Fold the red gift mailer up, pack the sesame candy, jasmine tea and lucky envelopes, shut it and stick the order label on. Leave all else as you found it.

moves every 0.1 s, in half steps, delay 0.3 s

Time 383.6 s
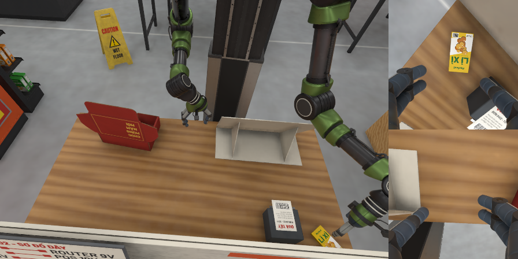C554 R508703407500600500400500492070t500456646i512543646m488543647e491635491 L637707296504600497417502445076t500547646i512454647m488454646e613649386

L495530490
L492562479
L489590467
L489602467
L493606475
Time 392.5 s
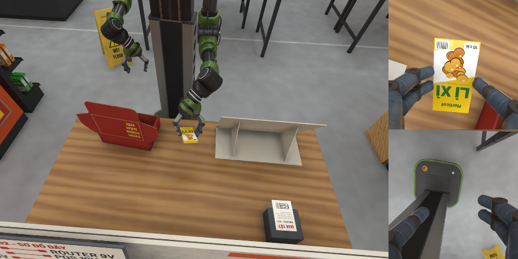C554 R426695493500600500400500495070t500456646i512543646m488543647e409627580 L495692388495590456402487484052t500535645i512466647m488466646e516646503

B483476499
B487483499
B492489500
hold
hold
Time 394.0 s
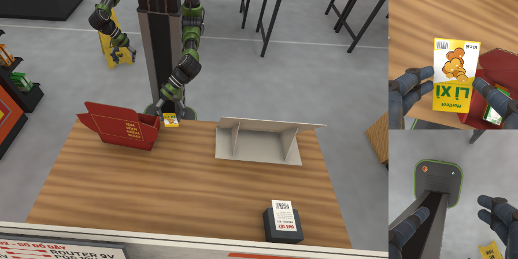C554 R410695506501600498400501496061t500460646i512538647m488539647e399629590 L477693406495590457402488486052t500535645i512466647m488466646e503646518

R433504367478514489500t500507498i500495499m500494499 L359536539520530490500
R428502370477512486500t500502500i500499500m500498500 L359542533519528492500
R425500373477512486500t500506499i500496500m500495499 L359548527519528492500
R419498378475510486500t500502501m500497500 L362556519518526491500
R416496381475510486500t500503500 L369564511517524493500
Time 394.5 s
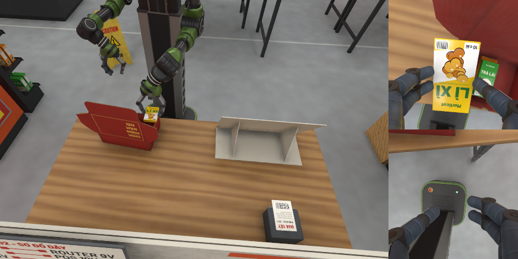C554 R400696480508598484400509505036t500473645i512527646m488527647e406640569 L452698416495596471400496504052t500535645i512466647m488466646e501646511

R414494382475510486500t500507498i500494499m500493499 L406574506513516494500
R416492389477510486500t500499500i500499500m500499500 L446582504510510495500
R439492422482508490500 L482580505505504497500
R465494457 L497572503
L501564503
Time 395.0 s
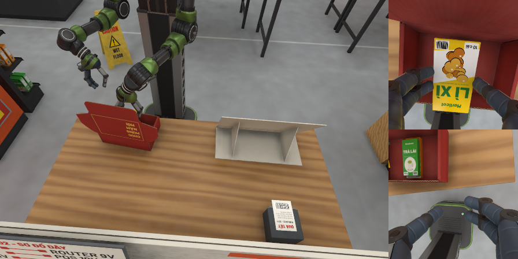C554 R384696454516593468403520510025t500480644i512522646m488521646e400646547 L427710418497598483402501519052t500535645i512466647m488466646e491644497

L503560503
L504556501
L502548501
L500532500
hold
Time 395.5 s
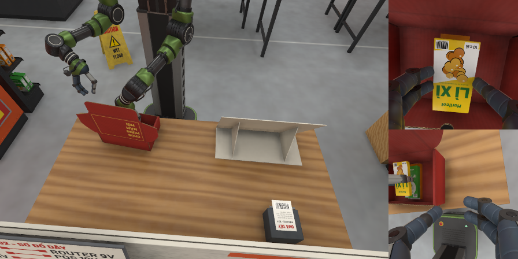C554 R378695446519591462404525511030t500476645i512523646m488523646e398646542 L426725419498599484402501520052t500535645i512466647m488466646e488643493

L501504503
hold
hold
hold
hold
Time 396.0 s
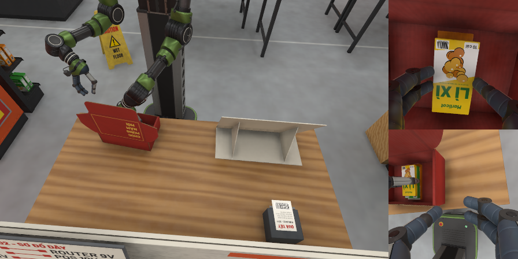C554 R378695446519591462404524511030t500476645i512523646m488523646e398646542 L426730418498599484402501520052t500535645i512466647m488466646e487642491

R504498501 L504500501
hold
hold
R503498503
hold
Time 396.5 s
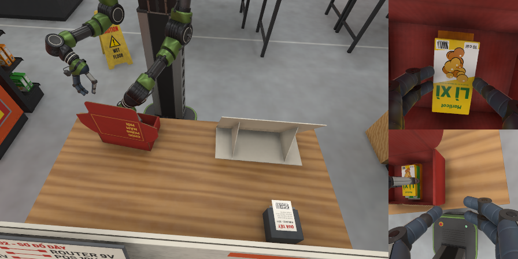C554 R378695446519591462404524511030t500476645i512523646m488523646e398646542 L426730418498599484402501520052t500535645i512466647m488466646e488642491

hold
L502500501
hold
Lt500494499i500506499m500506499
Lt500499500i500501500m500500501
Lt500501500i500498500m500498500
Lt500502500i500497500m500497500
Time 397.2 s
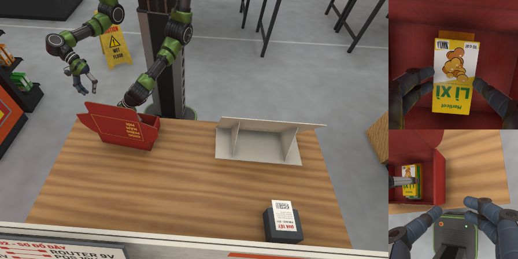C554 R378695446519591462404524511030t500476645i512523646m488523646e398646542 L426730418498599484402501520052t500536645i512466647m488466646e488642491

Lt500503500i500496500m500496500
Lt500507500i500493500m500493500
hold
hold
hold
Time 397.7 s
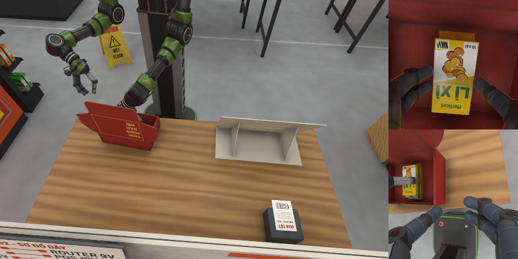C554 R378695446519591462404524511030t500476645i512523646m488523646e398646542 L426730418498599484402501520059t500538645i512463647m488463646e488642491

hold
L501482503
L501452503
L501424503
L501406503
L504410499494506498500
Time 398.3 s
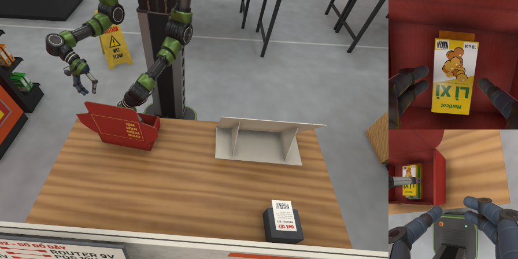C554 R378695446519591462404524511030t500476645i512523646m488523646e398646542 L426730418498599484402501520070t500544645i512457647m488457646e488642491

L509426497483516495500
L509446497474524490500
L506462500468528483500
L503472505465528478500
L498478508464526474500
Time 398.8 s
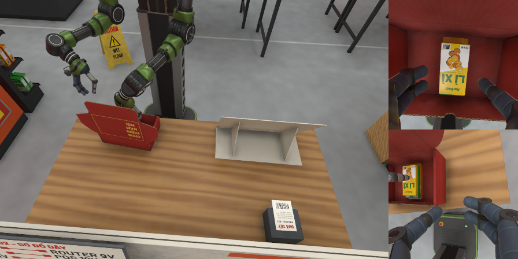C554 R378695446519591462404524511030t500476645i512523646m488523646e398646542 L427713418498598479403503525070t500544645i512457647m488457646e491644498

L494482511463524471500
L490480512464522469500
L488476511463522471500
L487472508463522471500
L487464506462524473500
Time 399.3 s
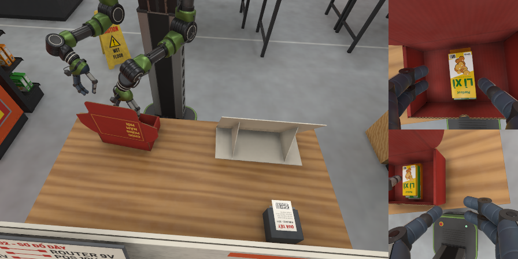C554 R378695446519591462404524511030t500476645i512523646m488523646e398646542 L427708418508590456412526538070t500544645i512457647m488457646e493645503

L489458503462526473500
L494450500464528476500
L499444497466530475500
L504438493470532476500
L510434488472534474500
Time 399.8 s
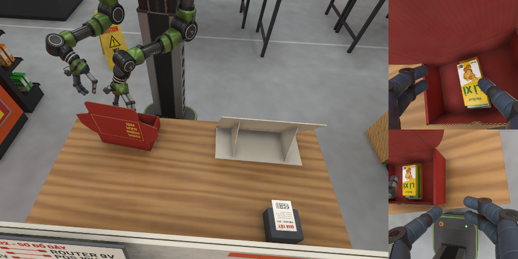C554 R378695446519591462404524511030t500476645i512523646m488523646e398646542 L425701419515573433426553542070t500544645i512457647m488457646e494646507

L518430485477536474500
L523428482479538472500
L528426479483540474500
L530426478488542473500
L531426476490542474500
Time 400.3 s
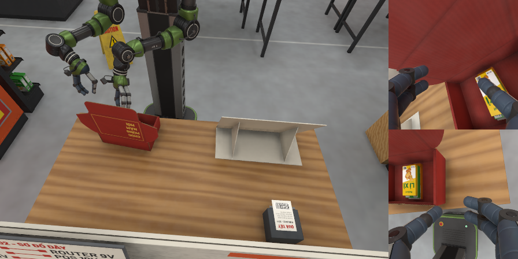C554 R378695446519591462404524511030t500476645i512523646m488523646e398646542 L426688416508556418447572544070t500544645i512457647m488457646e497646510

L529426476490544472500
L525428474490542472500
L522428471490542472500
L513428464489538469500
L503426457486534466500
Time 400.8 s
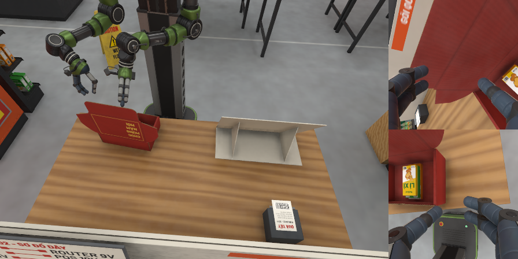C554 R378695446519591462404524511030t500476645i512523646m488523646e398646542 L430675412495550413473583549070t500544645i512457647m488457646e499646511

L498438460484524470500
L496460473490514480500
hold
hold
L501496503498500499500
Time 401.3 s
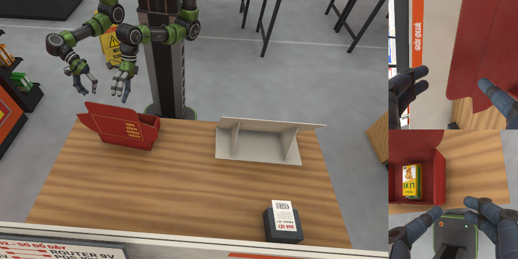C554 R378695446519591462404524511030t500476645i512523646m488523646e398646542 L432661404482545413504589545070t500544645i512457647m488457646e496646507

hold
L501504498t500495500i500504500m500504500
L497528482503500499500t500488500i500512500m500512500
L494554465507500498500t500493500i500505500m500505500
L494562460513500498500t500498500i500502500m500502500
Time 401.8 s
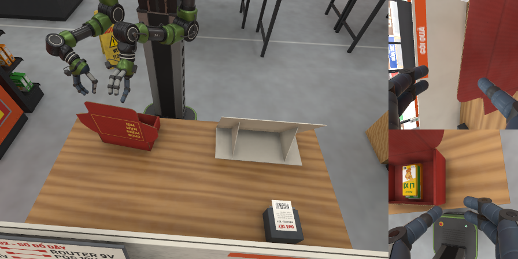C554 R378695447519591462404524511030t500476645i512523646m488523646e398646542 L432659403482544412509590543070t500544645i512457647m488457646e495646506

L496556467515500499500t500499500i500501500m500501500
L498550480513500498500t500489498i500509498m500509499
L502550494507500498500t500497500i500503500m500503500
L503540509497500501500t500495500i500505500m500504500
L506526521489500503500t500502502i500500501m500500501
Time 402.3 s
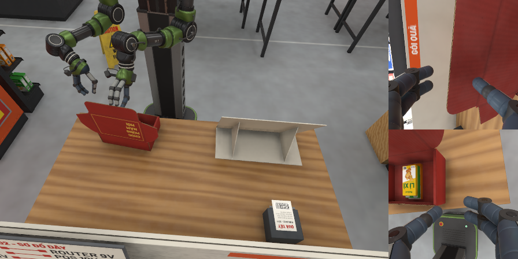C554 R378695446519591462404524511030t500476645i512523646m488523646e398646542 L431668396482550415510587549054t500536645i512464647m488464646e491645501

L507514525477500505500t500501501
L507506525467500506500
L505506523460500508500
L506508521457500509500
L507510519457502509500
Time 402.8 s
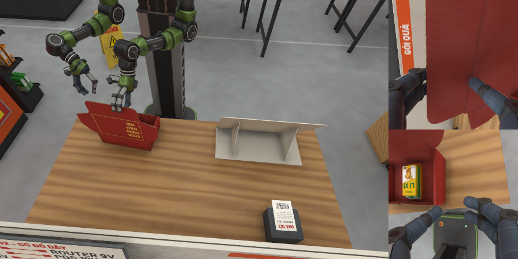C554 R378695446519591462404524511030t500476645i512523646m488523646e398646542 L431675398482545412509589544046t500532646i512469647m488469647e495646506

L504512520457502509500
L504514520457502509500
L504518520460500508500m500502499
L505522523466500508500t500501500i500502499
L506528527473500506500i500503499
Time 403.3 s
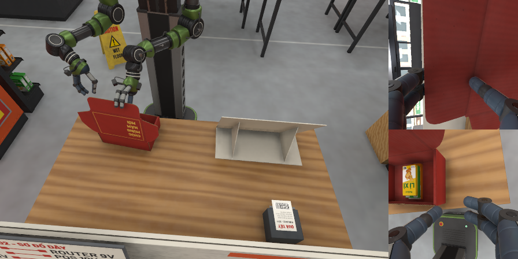C554 R378695447519591462404524511030t500476645i512523646m488523646e398646542 L432676401480517404504599517047t500532646i512468647m488468647e503646515

L507536532482502505500i500505499m500505499
L509544532489502503500t500501500i500503499m500503499
L507554530t500496499i500505499m500505499
L509564524t500489498i500512499m500512499
L507572517t500482495i500521498m500522498
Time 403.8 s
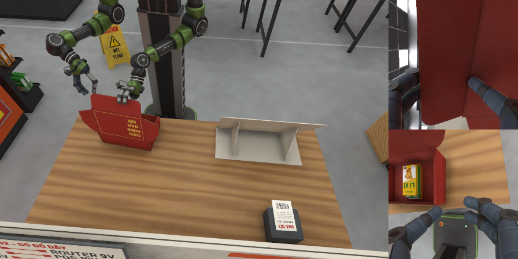C554 R379695447519591462404524511030t500476645i512523646m488523646e398646542 L433679406479496402499600497051t500531645i512463647m488463647e507646519

L504568508t500478492i500526495m500526495
L502562501t500511503i500502501m500502501
L501562496501498498500
L503560490t500519505i500500501m500500501
L501552484i500509500m500509500
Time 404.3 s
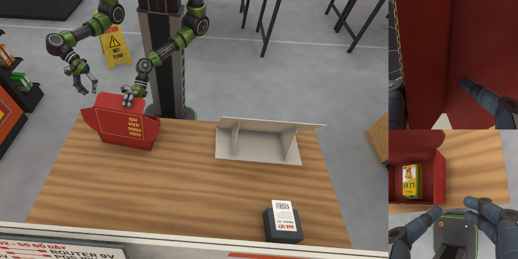C554 R379695447519591462404524511030t500476645i512523646m488523646e398646542 L433689410479494402498600495025t500514640i512471645m488471645e507646519

Li500516499m500516499
Li500520498m500520498
L504518495i500524497m500524497
Li500520497m500520497
Li500514497m500515497
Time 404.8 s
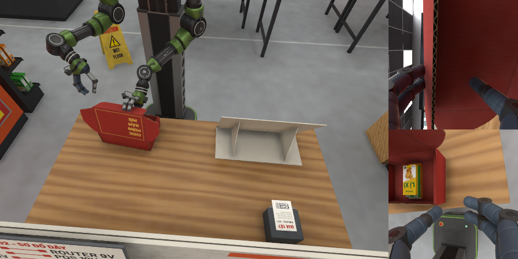C554 R379695447519591462404524511030t500476645i512523646m488523646e398646542 L433697409479493402498600493061t500532646i512454648m488454648e503646515

hold
Li500505499m500506499
Li500502500m500503500
R500498487496494501500 L503486505506500500500t500495500i500499501m500499501
R494496465488482505500 L506458514513498498500i500497501m500497501
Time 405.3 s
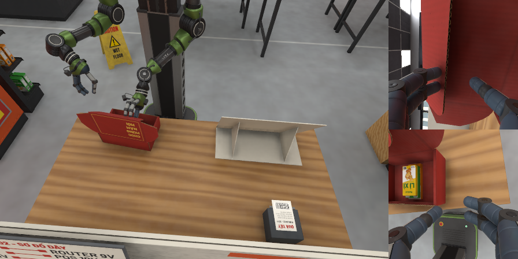C554 R378695446519591462404524511030t500476645i512523646m488523646e398646542 L433699408479494402499600495038t500532646i512477645m488477645e503646515

R492492441481472508500 L508426519525498495500t500495500i500497501
R489490429476466509500 L507402517537498491500t500499500i500499501m500500501
R489488423474464510500 L503392522543500491500t500495498i500504499m500505499
R489486423474464510500 L505392537545502491500t500495498i500505499
R489486421474464510500 L518418550540500500500t500494499i500506499m500506499
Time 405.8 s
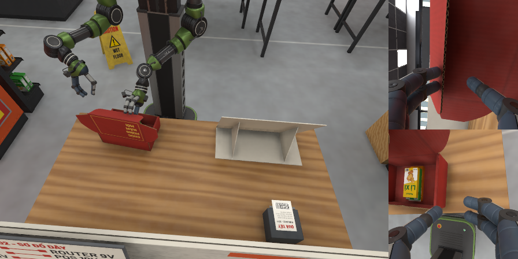C554 R378695440520588458403522500030t500476645i512523646m488523646e394646536 L434693410480503402501600502036t500527646i512474646m488474646e507646519

R489486423474464510500 L540460553538496512500t500495499i500505499m500505499
R489486423474464510500 L553506538537492522500t500501501i500500501m500500501
R491484424474462510500 L555544518538490527500i500497501m500497501
R491484424474462510500 L547566496540490527500
R489484421474464510500 L539578477540490525500t500502501
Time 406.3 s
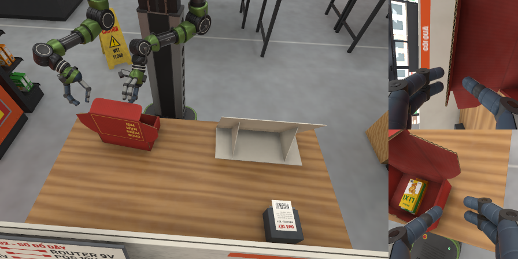C554 R375692424526581448405513473030t500476645i512523646m488523646e386645522 L438678417481530407501595531023t500520644i512480645m488481645e512645524

R492486434479470508500 L535576463543490524500
R494490458 L535568457543490524500
R499494483493490502500 L540552454541490528500
L544534455539488529500
L549514459536488532500
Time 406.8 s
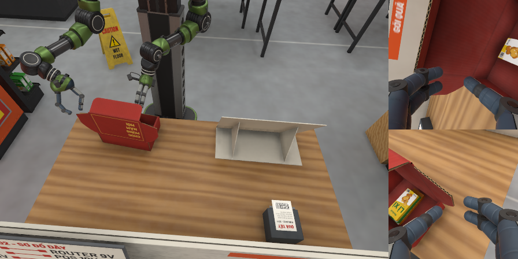C554 R374690410534574442413501451030t500476645i512523646m488523646e380641510 L446690416480549415484584552029t500524645i512477646m488478646e510646525

L550496461535490534500
R501498503 L551484464535490536500
L553470466533492536500
L552464468532494538500
L552460468532496538500
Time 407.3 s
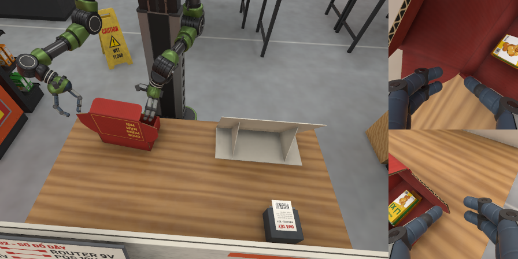C554 R374689408536573442415499447030t500476645i512523646m488523646e379640507 L455697407472567431462559571030t500524645i512477646m488478646e502646515

L551462464532496538500
L549468453535498534500
L545478439536498532500
L540488420538498531500
L532494426532498525500
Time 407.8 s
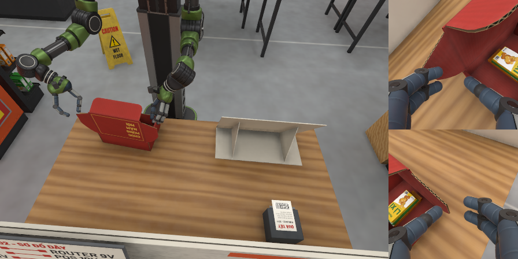C554 R373689408536573442415499447030t500476645i512523646m488523646e379640507 L464691401458571444448532579030t500524645i512477646m488477646e502646505

L520496450522498516500
hold
hold
hold
hold
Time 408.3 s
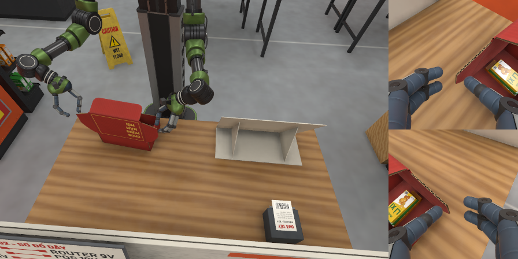C554 R374689407536573442415499447030t500476645i512523646m488523646e379640507 L471689387444573460444502583030t500524645i512477646m488477646e505640481

hold
hold
R500500500 L501500498
R498500499 L498500499
hold
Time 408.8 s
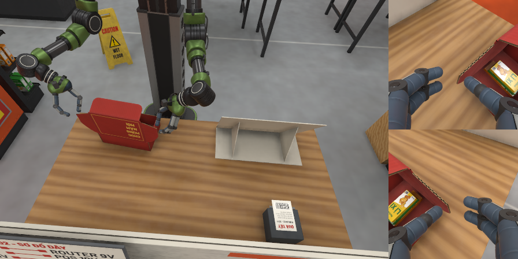C554 R374689408536573442415499447030t500476645i512523646m488523646e379640507 L471689388444573461443501582030t500524645i512477646m488477646e505640481

hold
hold
L501498503
hold
R508500501 L495500503
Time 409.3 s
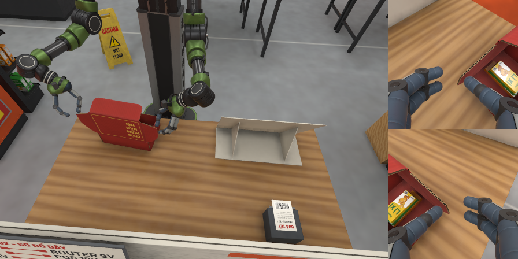C554 R373689407536573442415499447030t500476645i512523646m488523646e379640507 L471689387444573461443501582030t500524645i512477646m488477646e505640481

R537506495 L463506509
R573512488 L427512519
R598516481 L400516525
R603514478498502499500 L396514524497498501500
R576508486501510498500 L425510518499490502500
R544504495501520498500 L460504513501482503500
R516502503503526497500 L489502509503474503500
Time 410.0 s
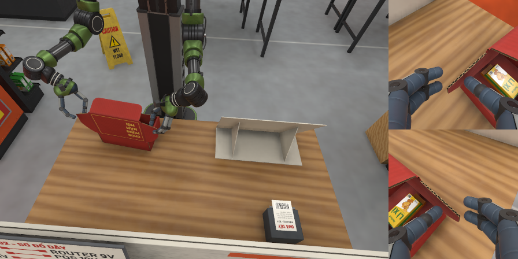C554 R382691406536573442415499447030t500476645i512523646m488523646e382641508 L462691389444573461443501582030t500524645i512477646m488477646e503641482

R504500508502530494500 L499500508505470504500
R501498509502532492500 L503500509507466504500
R501500511503538490500 L503500509508464507500
R500504513506540489500 L503502509508460507500
R500506513504544489500 L503506509508458509500
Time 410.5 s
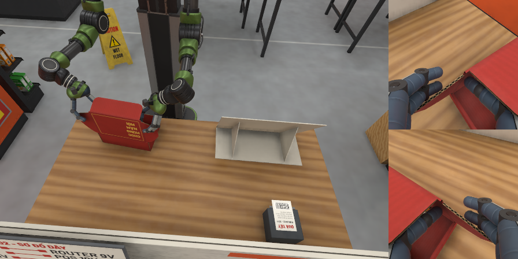C554 R391692404529573439409501458030t500476645i512523646m488523646e386643512 L453692391448573455434499575030t500524645i512477646m488477646e500643489

R500510513504544489500 L503508511508454509500
R502510513502544488500t500501500 L503510511507454511500t500498500
R503510511501540490500 L501510511505458510500
R503510509499536489500 L501510509503464509500t500495499i500502500m500503500
R504508508499532491500 L502508507503470509500t500492498i500505499m500506499
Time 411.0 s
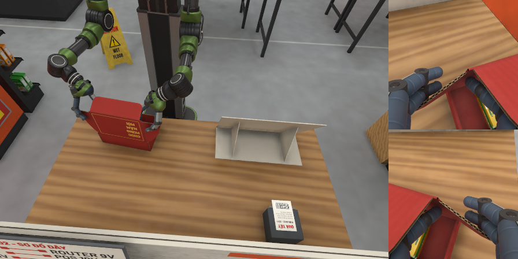C554 R391693406516574435401509487031t500475645i512523646m488524646e390645523 L454693393459574446415491552032t500526646i512477646m488477646e501645500

R504506508499530491500t500501500 L500508506501470509500t500493498i500504499m500505499
R508508509499534491500m500498500 L499510510503464509500
R512510510497538489500 L494512513501460511500t500498500
R520514509497532491500 L484514516501468509500t500501501i500500501m500502500
R528512505497520495500 L476514517i500499501
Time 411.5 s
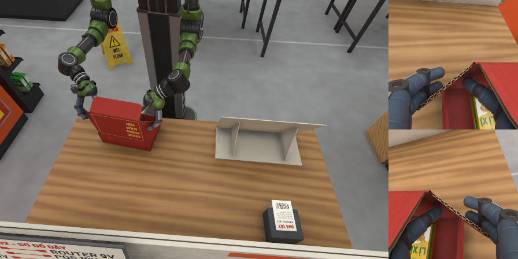C554 R391695407505574432402516510030t500476645i512523646m488524647e393646530 L454695394468573440406484531023t500520644i512481645m488479646e501646508

R530510503m500497500 L473512519t500503501m500502500
R528508503 L474510517i500499500m500503499
R526506504m500494499 L478506516i500499500
R523502505t500499500m500492498 L481504515t500502500m500505499
R519500506t500498500m500491498 L486500512i500499500
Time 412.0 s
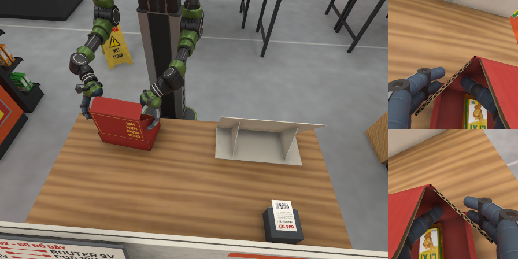C554 R395697408497573432405520526031t500477645i512523646m488527648e394646535 L451697396475573436403480515025t500520645i512480646m488475647e502646513

Rt500499500m500490497 L491500510t500503501i500498501m500505499
Rm500489497 Lm500506499
Li500498500
Rm500489497 L497500503m500508498
Rm500489497 Lm500509498
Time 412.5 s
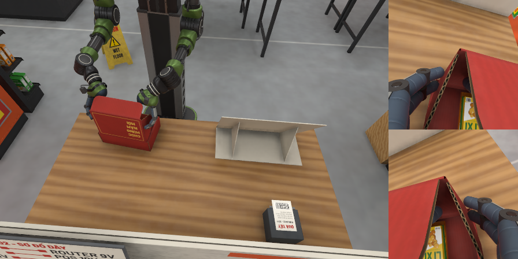C554 R398698409497573431406520526032t500476645i512523646m488527647e394646536 L449697398476573436403480514031t500523645i512478647m488472648e502646514

hold
Rt500505500i500496500m500497499 Lt500494500i500505500m500503499
Rm500499500 Lm500502499
Rt500505500i500496500m500499500 Lt500494499i500505500
Rt500505500i500501500m500499500 Lt500494500i500500499m500501500
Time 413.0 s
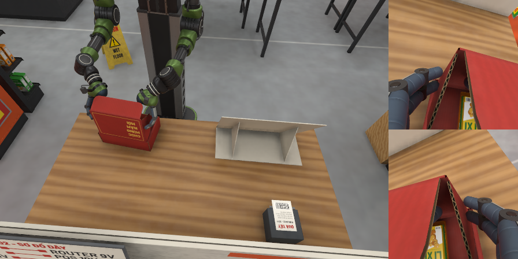C554 R398698409497573432406520526030t500476645i512523646m488524647e394646536 L448698398475573436403480514032t500524646i512477647m488473647e502646514

Rt500505500 Lt500494500i500500499
Rt500505500 Lt500495500
Rt500505500m500498499 Lt500494500i500501500m500502499
Rt500505500 Lt500494500i500500501
Rt500505500m500498499 Lt500495500i500500501m500502499
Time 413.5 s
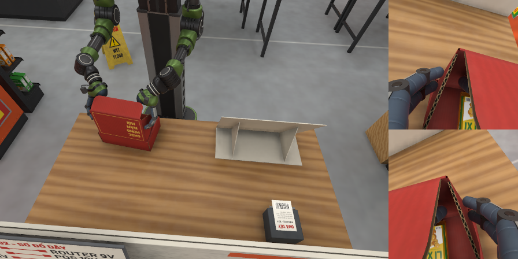C554 R398698409497573431406520526024t500484645i512522647m488528647e394646536 L448698398475572436403480514023t500515646i512478647m488471647e502646514

Rt500505500m500498499 Lt500499499i500501499
Rt500505500m500499499 Lt500497498i500505498m500506499
Rt500501499i500498499m500497499 Lt500493496i500508497m500510498
Rt500503498i500495499m500493499 Lt500490495i500511497m500513497
Rt500507496i500492498m500489498
